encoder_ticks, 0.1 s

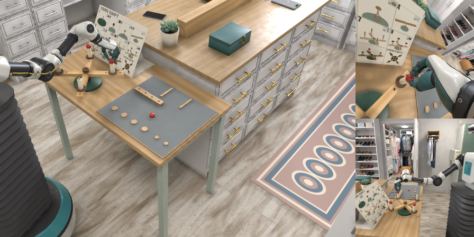R joints 49 -4 55 -29 -78 46, 665 -267 978, 0 0 -100, 72 -70 0, 12, tips 15 33 125, 23 59 126, 7 61 125, -10 40 66, -21 39 60. Torso joints 407. Base. Camera -651 -1319 2088, 65 32 -69, 45 -89 2
2609,2006,2675,1716,1165,2574,12,15,33,125,23,59,126,7,61,125,-10,40,66,-21,39,60,407,0,0,2048

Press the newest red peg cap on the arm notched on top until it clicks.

2605,2005,2673,1715,1170,2576,3,15,38,125,23,52,126,7,56,125,-10,40,67,-22,39,59,407,0,0,2048
